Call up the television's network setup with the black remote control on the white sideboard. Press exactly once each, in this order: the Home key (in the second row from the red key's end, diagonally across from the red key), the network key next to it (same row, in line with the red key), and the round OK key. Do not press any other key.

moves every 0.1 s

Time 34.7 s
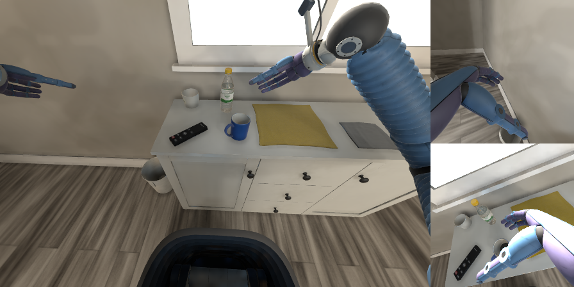C547 R540552367420557517546542578116t515473639i523611642m506611642r489611637e662585300 L378550363517565574599490486116t515527639i523389642m506389642r489389637e313566244

R501499499 L501498499
Rt508505502i500504499m500501500
Rt539529504i501518493m500510500r500505499
R501498499t567567490i502529487m499533495r498520496
Rt561599465i503539475m499541490r495534489
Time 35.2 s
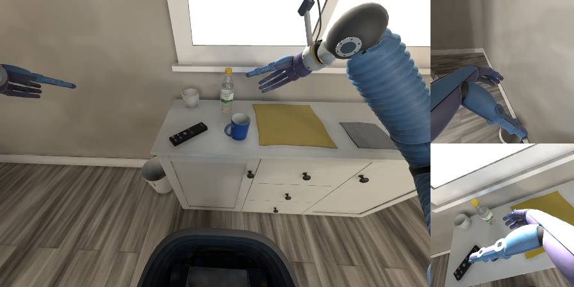C547 R540552367420557517546543578110t558503642i524629635m506626642r489620636e662585300 L378550363517565574599490486116t515527639i523389642m506389642r489389637e313566244

Rt515609446i502524483m498541482r493539480
Rt481578457i501512490m499526483r495524484
Rt474539479i501508492m499512489r498512490
Rt486511496i499501500m500501498r499505495
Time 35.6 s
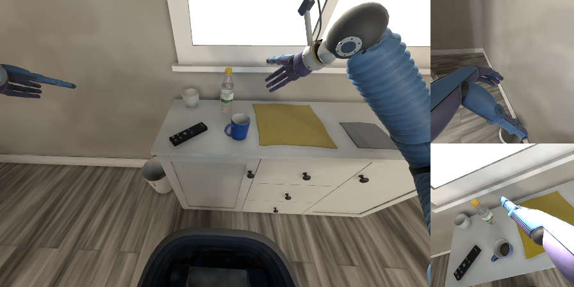C547 R540552367420557517546543578033t571615586i526656616m504668622r482658617e662585300 L378550363517565574599490486116t515527639i523389642m506389642r489389637e313566244

Rt495493507i492475520m499465521r500489509
Rt491474514i488427535m499406519r503436526
Rt479457513i491401523m502377472r507385497
Rt465446501i497423506m503411438r508394447
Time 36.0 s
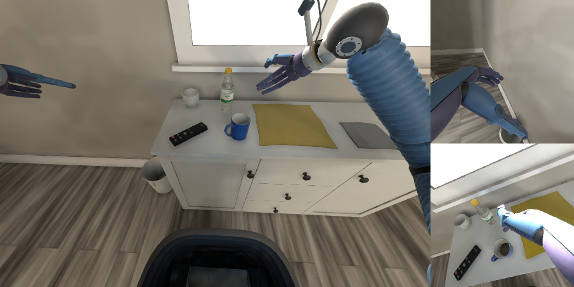C547 R540552367420557517546543578000t557592599i514586649m503568637r485587639e662585301 L378550363517565574599490486116t515527639i523389642m506389642r489389637e313566244

Rt466456492i501462496m503466445r507444436
Rt479476493i501487497
Rt493492496i500492497m500500494r500499490
Rt497496498i500495498r500501494
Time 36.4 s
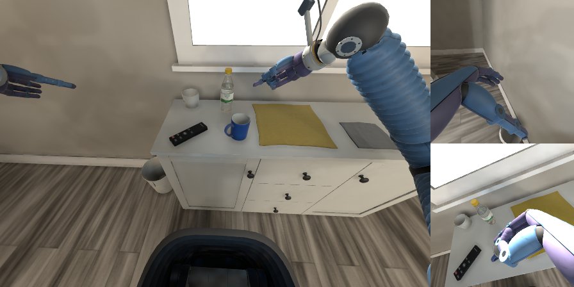C547 R540552367420557517546543578000t524550592i515545644m506534582r492531575e662585300 L378550363517565574599490486116t515527639i523389642m506389642r489389637e313566244

R498500498501499499500i500497498r500501495
R492503498503496497500
R484506498505493494500i500499500
R476509497507490492500
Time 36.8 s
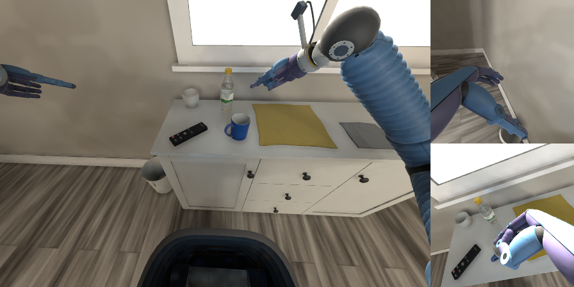C547 R536554367422560515544537582000t522547590i515542642m506535581r492532571e660585303 L378550363517565574599490486116t515527639i523389642m506389642r489389637e313566244

R471511497509488490500
R470511497510488490500
R470510497509488490500
R470510496509488490500
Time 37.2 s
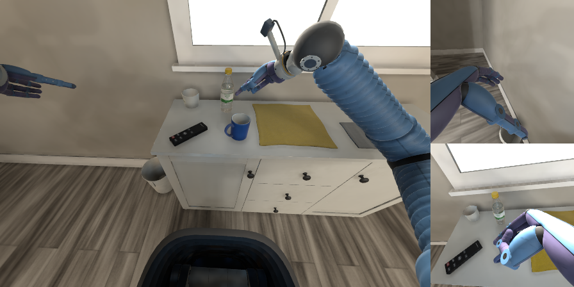C547 R524560366430570510533520592000t522547590i515542643m506534581r492532571e653586311 L378550363517565574599490486116t515527639i523389642m506389642r489389637e313566244

R470510496509488489500
R470510496509488489500e480496519
R470510496509487490500e480496517
R470510496509487490500e479497517
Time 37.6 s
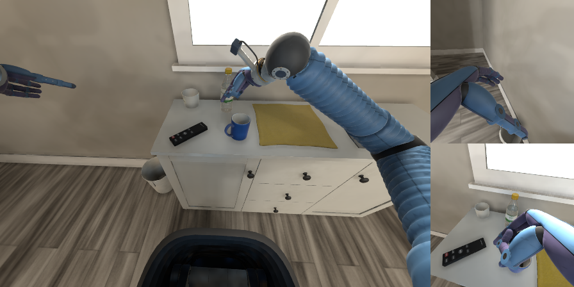C547 R511565365441580507516503599000t522547590i515542643m506534581r492532571e644584319 L378550362517565574599490487116t515527639i523389642m506389642r489389637e313566244

R470510496509488490500e477497518
R470511496509488490500e477497517
R470511496509488490500e476496517
R470511496509488490500e476495516
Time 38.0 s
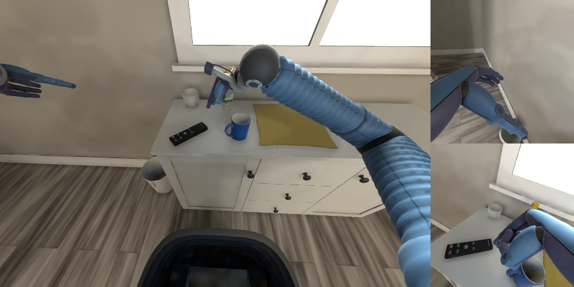C547 R498571364453588508497489599000t522547590i515542643m506534581r492532571e635582326 L378550362517565574599490487116t515527639i523389642m506389642r489389637e313565244

R470511496509488490500
R470511495509488490500
R470513495509488490500
R471513496509487490500
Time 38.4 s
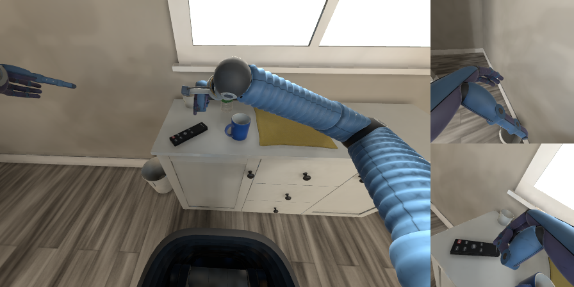C547 R485577363465593512477479595000t522547590i515542643m506534581r492532571e625580333 L379550362517565574599490487116t515527639i523389642m506389642r489389637e313566244

R472514496509487490500e476493513
R472515495509488490500e476493512
R475515495508489491500e477495510
R480514496507490492500
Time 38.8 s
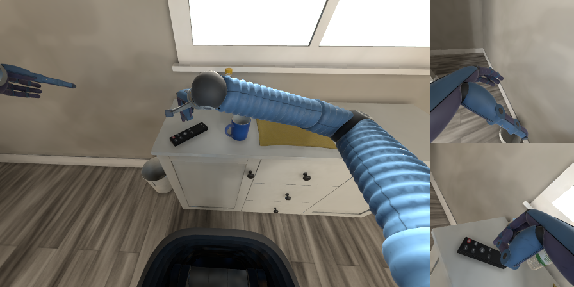C547 R474585362477596519457473586000t522547590i515542643m506534581r492532571e615577339 L379550362517565574599490487116t515527639i523389642m506389642r489389637e313565244

R486512497505492494500
R490509497504494496500
R494506498503496497500
R497503498502498498500
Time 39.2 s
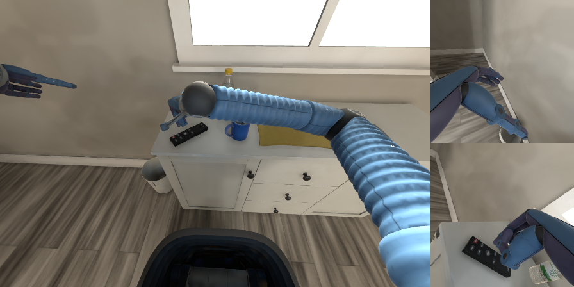C547 R469590362483596523446471579000t522547590i515542643m506534581r492532571e611576340 L379550362517565574599490486116t515527639i523389642m506389642r489389637e313565244

R499500499
hold
hold
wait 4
R501497498
